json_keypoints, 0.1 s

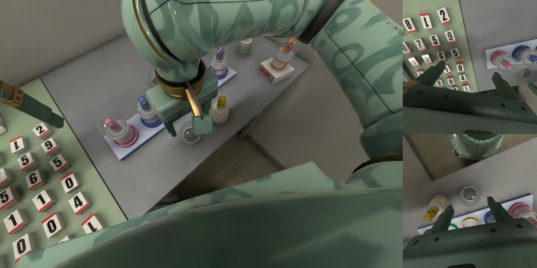R 359 -36 892, 0 0 -100, -30 95 0, 78. L 389 254 963, 1 0 -100, 1 -100 0, 110. Base. Camera 194 -17 1193, 38 -11 -92, -29 -96 0
{"right": {"points": [359.2, -36.0, 1012.1, 373.9, -83.1, 892.2, 344.0, 10.5, 892.0]}, "left": {"points": [387.7, 254.9, 1082.9, 389.0, 189.4, 963.2, 388.2, 319.4, 962.6]}, "base": [0.0, 0.0, 0.000]}

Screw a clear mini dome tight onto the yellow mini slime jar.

{"right": {"points": [359.7, -36.1, 997.7, 374.3, -83.1, 877.7, 344.7, 10.6, 877.7]}, "left": {"points": [387.7, 254.7, 1082.9, 389.1, 189.2, 963.2, 388.2, 319.2, 962.7]}, "base": [0.0, 0.1, 0.000]}
